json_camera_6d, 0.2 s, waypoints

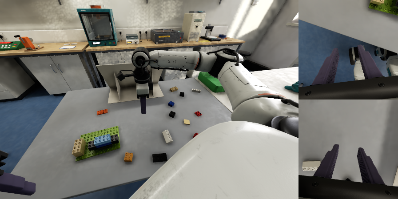R -31 43 530, 0 75 66, -9 -66 75, 45. L -330 241 243, 0 75 66, 78 -42 47, 45. Base. Head -39 41. Camera 494, 0 -75 -66
{"right": {"position": [-0.031, 0.043, 0.530], "rotation": [-0.996, 0.056, -0.069, -0.089, -0.656, 0.749], "gripper": 0.045}, "left": {"position": [-0.330, 0.241, 0.243], "rotation": [-0.628, -0.513, 0.586, 0.779, -0.418, 0.468], "gripper": 0.045}, "base": [0.000, 0.000, 0.000], "head": [-0.679, 0.720]}

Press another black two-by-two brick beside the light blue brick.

{"right": {"position": [0.015, 0.017, 0.560], "rotation": [-1.000, 0.016, -0.023, -0.028, -0.658, 0.752], "gripper": 0.045}, "left": {"position": [-0.329, 0.241, 0.243], "rotation": [-0.628, -0.513, 0.585, 0.779, -0.417, 0.469], "gripper": 0.045}, "base": [0.000, 0.000, 0.000], "head": [-0.678, 0.720]}
